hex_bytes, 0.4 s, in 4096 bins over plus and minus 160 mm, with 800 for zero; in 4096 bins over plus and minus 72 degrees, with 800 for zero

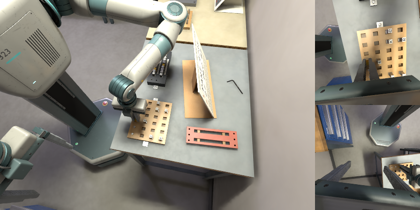R -320 466 47, 0 100 0, 44 0 90, 128. L -139 706 290, 0 100 0, 98 0 -20, 11. Base. Camera 1540, -5 89 45, 100 5 0

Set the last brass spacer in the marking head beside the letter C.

800800800800800800000832801648800800800F1E800800800
